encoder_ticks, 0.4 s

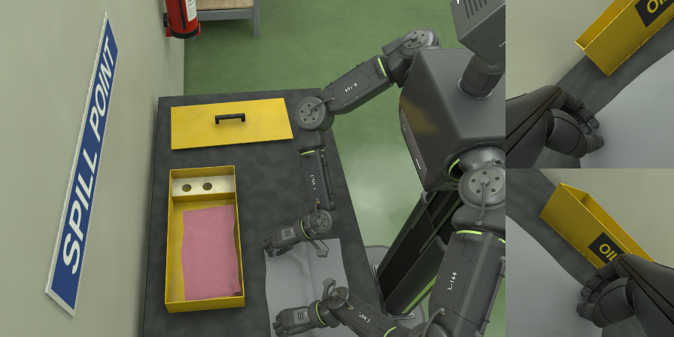R joints 56 1 -118 81 5 -76 117, 439 74 14, 20 1 -98, 98 2 21, 8, tips 13 31 103, 17 51 105, 3 51 105, -11 52 102, -23 54 91. L joints 54 59 -115 103 -22 -48 119, 434 283 15, 20 0 -98, -98 -2 -20, 9, tips 13 -29 104, 18 -51 106, 3 -52 106, -11 -52 103, -23 -54 92. Torso joints 896. Base. Camera 551 603 1152, -5 -60 -80, -100 7 1
2683,2060,703,2968,2108,1187,3374,8,13,31,103,17,51,105,3,51,105,-11,52,102,-23,54,91,2661,2719,740,3218,1802,1502,3398,9,13,-29,104,18,-51,106,3,-52,106,-11,-52,103,-23,-54,92,896,0,0,2048

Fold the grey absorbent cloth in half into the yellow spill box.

2686,2056,712,2931,2117,1220,3360,16,13,23,105,17,51,105,3,51,105,-11,53,102,-23,54,91,2667,2701,747,3184,1818,1524,3394,14,12,-25,104,18,-51,106,3,-52,106,-11,-52,103,-23,-54,92,895,0,0,2048
